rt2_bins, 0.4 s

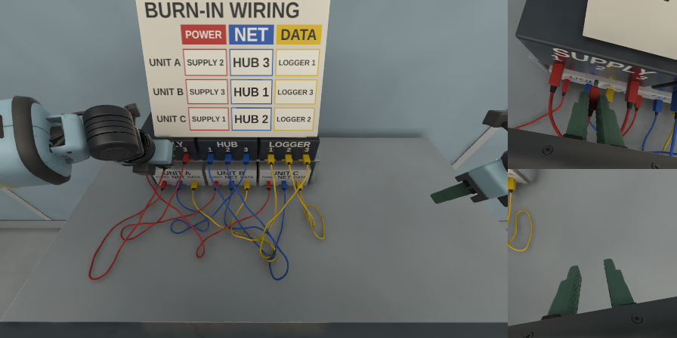R 410 -384 199, 29 10 -95, 34 -94 1, 30. L 542 232 147, 50 0 -87, 0 -100 0, 11. Base. Head 0 48. Camera 164 0 547, 67 0 -74, 0 -100 0

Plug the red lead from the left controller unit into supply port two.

0 128 128 128 128 128 128 185 141 129 128 128 128 128 255 128 128 128 128 128
